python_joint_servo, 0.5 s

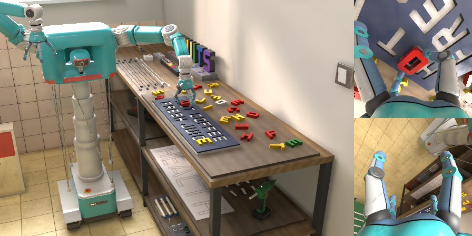R joints 141 70 -111 113 -47 82 147, 359 -217 323, 0 0 -100, 0 100 0, 126, tips 0 -73 123, 72 0 123, 0 72 123, -72 0 123. L joints 81 67 -94 64 -73 71 -79, 549 469 53, 1 -1 -100, 0 -100 1, 55, tips 0 33 123, 95 0 109, 0 -35 123, -100 0 105. Torso joints 440. Base. Camera 2445 -269 844, -86 31 -40, 35 94 -2
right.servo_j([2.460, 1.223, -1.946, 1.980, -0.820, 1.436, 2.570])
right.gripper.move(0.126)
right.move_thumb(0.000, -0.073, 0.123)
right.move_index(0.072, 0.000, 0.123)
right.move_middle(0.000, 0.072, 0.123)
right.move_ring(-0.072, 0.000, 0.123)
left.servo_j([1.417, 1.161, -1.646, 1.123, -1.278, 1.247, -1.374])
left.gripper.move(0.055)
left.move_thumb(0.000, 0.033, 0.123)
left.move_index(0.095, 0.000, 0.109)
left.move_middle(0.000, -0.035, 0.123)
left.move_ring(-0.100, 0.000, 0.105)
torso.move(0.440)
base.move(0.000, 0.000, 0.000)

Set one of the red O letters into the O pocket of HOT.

left.servo_j([1.401, 1.149, -1.647, 1.113, -1.281, 1.234, -1.376])
left.gripper.move(0.040)
left.move_thumb(0.000, 0.023, 0.120)
left.move_index(0.098, 0.000, 0.106)
left.move_middle(0.000, -0.021, 0.120)
